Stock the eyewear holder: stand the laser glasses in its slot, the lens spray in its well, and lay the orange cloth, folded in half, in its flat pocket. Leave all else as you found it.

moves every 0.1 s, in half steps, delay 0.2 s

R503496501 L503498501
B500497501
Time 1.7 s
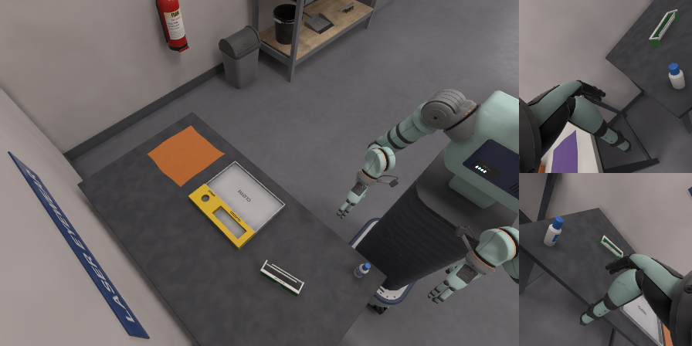C557 R582731364500600500429500429080t513490603i518589604m503590605e624735430 L633716296500600500570500571081t513510603i518411604m503410605e704698269

B500488505
B499476511
B499464515
L490494514 B499455519
B500447522
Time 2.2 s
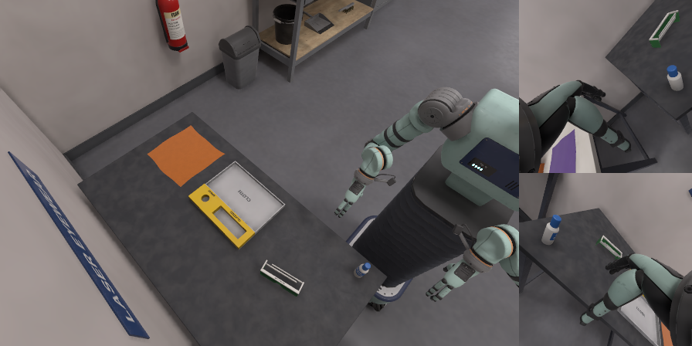C557 R577730367500600501432500427080t513490603i518589604m503590605e615735435 L629717300500600501568500573081t513510603i518411604m503410605e700697276

R497500503 B500441525
B499438527
B499437527
B500439525
B500443524
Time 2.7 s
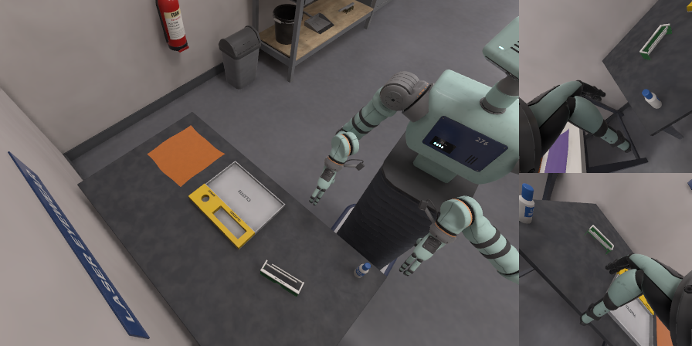C557 R553731379500600500439500421080t513490603i518589604m503590605e586735450 L612716318500600500561500579081t513510603i518411604m503410605e687698300

B499449522
B499458518
B500468513
B500479508
B499491504
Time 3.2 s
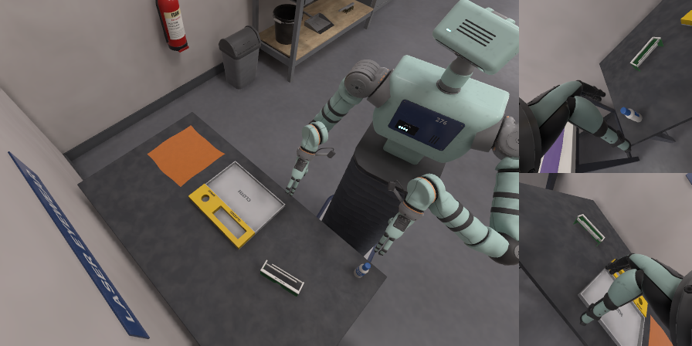C557 R534731387501600500445500416080t513490603i518589604m503590605e563735459 L598716331501600500555500584081t513510603i518411604m503410605e675698318

hold
hold
hold
hold
hold
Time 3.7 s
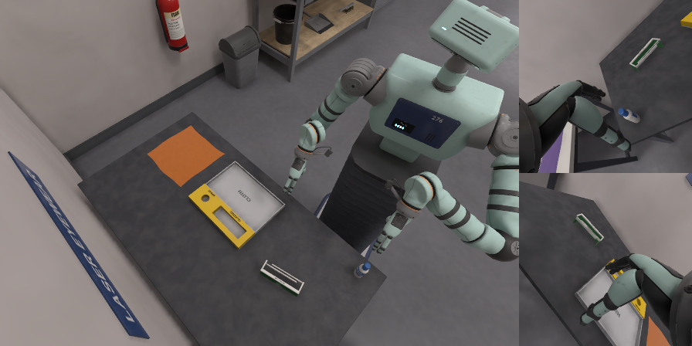C557 R534731387500600500446500416080t513490603i518589604m503590605e561735460 L598716331500600500554500584081t513510603i518411604m503410605e673697320

hold
hold
hold
R502502476t500502501i500498501m500498500 L513506478
R496508448t500507501i500493501m500492500 L520516456
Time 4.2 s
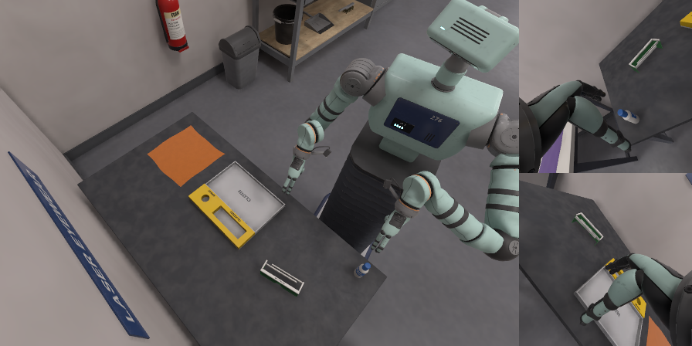C557 R534731388500600500446500416080t513490603i518589604m503590605e561735461 L597716332500600500554500584081t513510603i518411604m503410605e673697320

R492512426500498500500t500506501m500499500 L526526437
R488514411t500513503i500492502m500495500 L529530423
R488514404t500502500i500499500m500498500 L533532417
R490516404t500503500i500497500m500495500 L534532419
R490516404498498501500t500499499i500499499m500495500 L535532421499502503500
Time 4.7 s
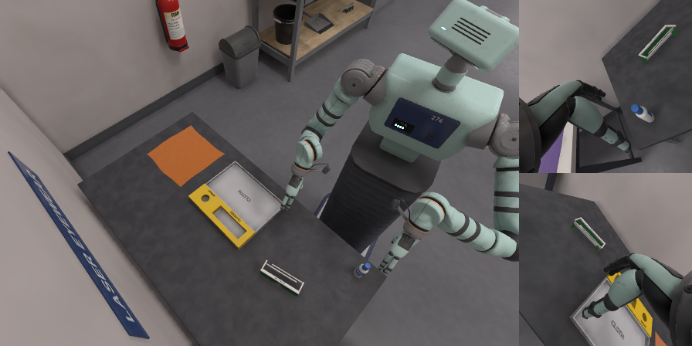C557 R530735366501600501447501416069t513500606i518580606m503584605e556733445 L604724313501600501554499584081t513510603i518411604m503410605e688701321

R488514404i500501500m500499500 L533530422
R487514402496498501500t500517500i500490501m500493500 L527524435
R487516402t500500499i500499500m500499500 L519518453498500501500
R487516402t500507500i500496500m500496500 L510508475
R488516404496498501500t500492499i500504499m500502500 L504500494
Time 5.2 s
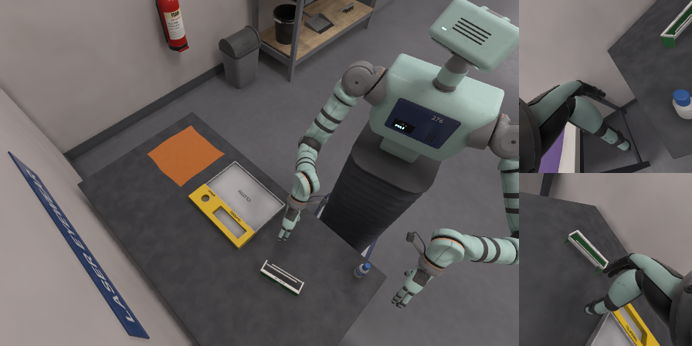C557 R527741339501600501448501415055t513508605i518574607m504577605e550725425 L612732294500600500555500583081t513510603i518411604m503410605e698700322

R488516404i500503499m500501500
R487514409498498501500
R490510422e491442435
R494506443e485446454
R494502472496500501500 L500496504
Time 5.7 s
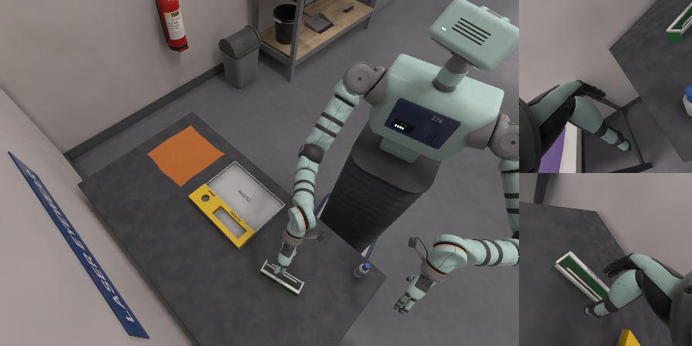C557 R524746313500600502449502414065t513500604i518579605m504578605e548711405 L612733292500600500555500584081t513510603i518411604m503410605e699700322

hold
R501496502
hold
hold
hold
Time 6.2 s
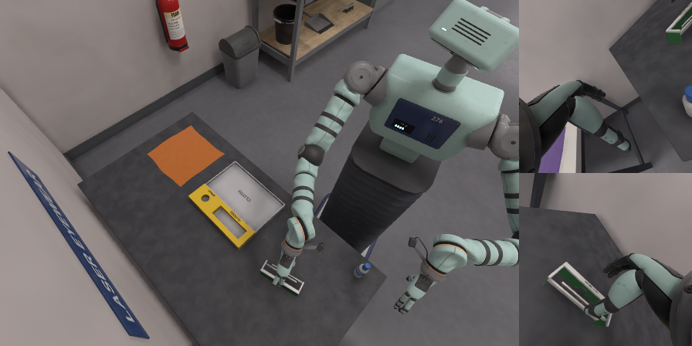C557 R523747309500600500449500414066t513500604i518579605m503578605e547707402 L612733293500600500555500584081t513510603i518411604m503410605e699700322

hold
R501496504 L500496504
R500494506 L500494504
R500494504 L500494504
hold
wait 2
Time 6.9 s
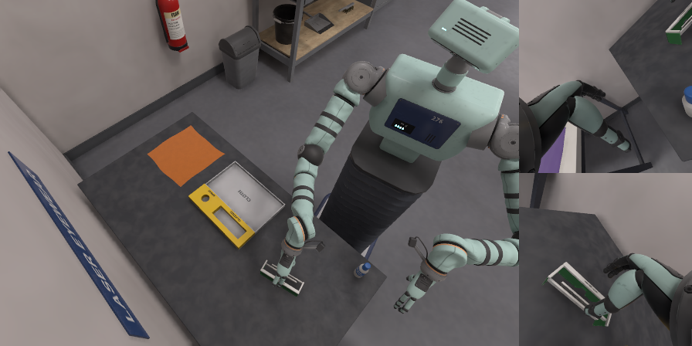C557 R523746309500600500449500414066t513500604i518579605m503578605e547707402 L612732293500600500555500584081t513510603i518411604m503410605e699700322

R501516504t500505500i500494500m500495500
R500536506
R500546504t500505500m500495500
R500548504t500501500i500499500m500499500
R500540504t500511500i500492500m500496500
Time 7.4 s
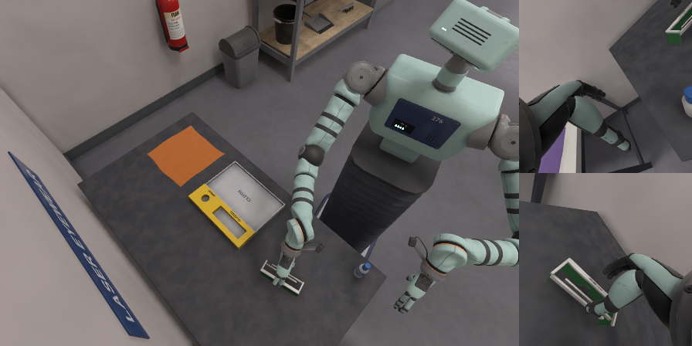C557 R523754309500600500449500414056t513504604i518573605m504574605e548708402 L612732293500600500555500584081t513510603i518411604m503410605e699700322

R500526504t500502500i500497500m500498500
R501512504t500509500i500494500m500496500
Rt500498500i500502500m500499500
hold
hold
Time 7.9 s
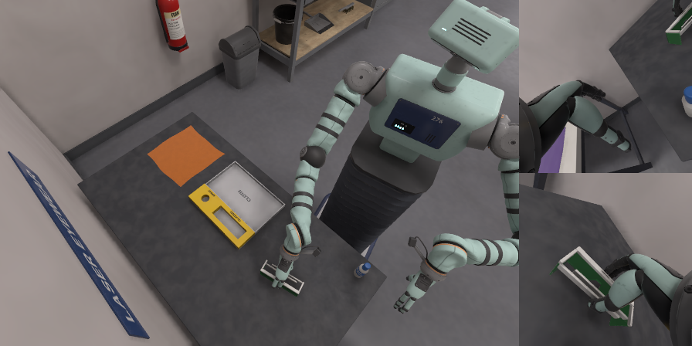C557 R523761309500600500449500414045t513511605i518568605m504570605e549709402 L612732293500600500555500584081t513510603i518411604m503410605e699700322

R499496503
Rt500503500i500497500m500497500
Rt500505500i500495500m500495500
Ri500495500m500495500
Rt500504500i500495500m500495500
Rt500499500i500495500m500499500
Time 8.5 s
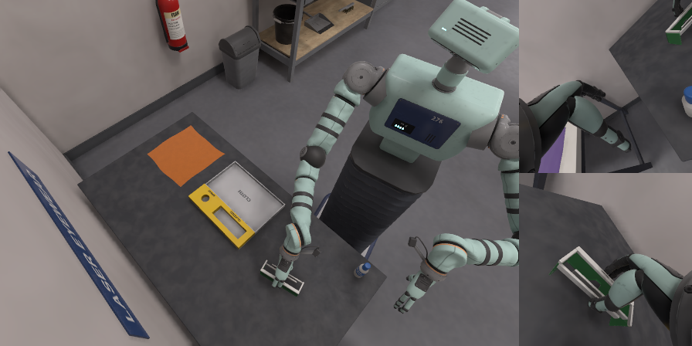C557 R523761309500600500449500414042t513511605i518566605m504566605e549709402 L612732293500600500555500584081t513510603i518411604m503410605e699700322

Rt500504500i500498500m500499500
Rt501512498i500494499m500497499
Rt501521496i500490498m500494498
R501494504i500489498
R500474504t501520496i499487498m500492498
